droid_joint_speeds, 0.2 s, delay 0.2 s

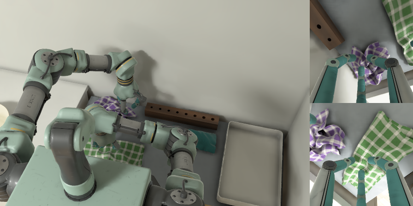R joints 59 -3 -81 99 92 -132 -45, 425 109 52, 27 1 -96, -96 -8 -27, 36, tips 0 -26 146, 23 13 147, -22 13 147. L joints 94 12 -118 68 -98 78 -149, 590 84 76, 0 0 -100, -100 -1 0, 30, tips 0 23 147, 20 -12 146, -20 -11 146. Torso joints 385. Camera -302 -239 1205, 63 15 -76, 24 -97 0

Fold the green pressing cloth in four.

[0.17, 0.26, -0.01, 0.27, 0.36, -0.05, 0.37, 0.75, 0.000, 0.000, 0.000, 0.000, 0.000, 0.000, 0.000, 0.000, 0.000, 0.05, 0.03, 0.00, 0.10, -0.01, 0.01, 0.06, 0.78, 0.000, 0.000, 0.000, 0.000, 0.000, 0.000, 0.000, 0.000, 0.000, -0.001]
